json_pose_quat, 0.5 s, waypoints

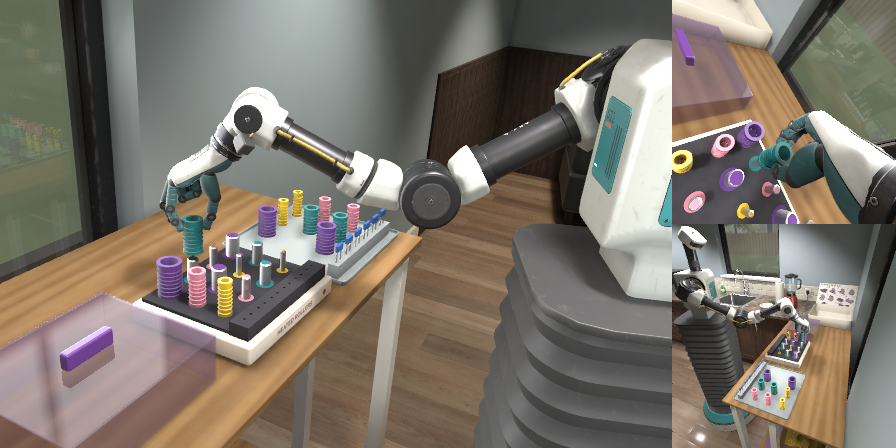R 674 -149 160, 0 0 -100, 97 24 0, 28, tips 15 24 125, 24 67 126, 6 68 125, -10 42 56, -22 41 51. Base. Camera 352 794 601, 7 -91 -40, -99 -11 7
{"arm": {"position": [0.674, -0.149, 0.160], "rotation": [0.000, -0.616, -0.788, 0.000], "gripper": 0.028, "thumb": [0.015, 0.024, 0.125], "index": [0.024, 0.067, 0.126], "middle": [0.006, 0.068, 0.125], "ring": [-0.010, 0.042, 0.056], "little": [-0.022, 0.041, 0.051]}, "base": [0.000, 0.000, 0.000]}

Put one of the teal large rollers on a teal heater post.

{"arm": {"position": [0.675, -0.149, 0.150], "rotation": [-0.001, -0.615, -0.788, -0.001], "gripper": 0.013, "thumb": [0.016, 0.034, 0.123], "index": [0.023, 0.061, 0.125], "middle": [0.006, 0.065, 0.124], "ring": [-0.010, 0.042, 0.057], "little": [-0.021, 0.041, 0.052]}}
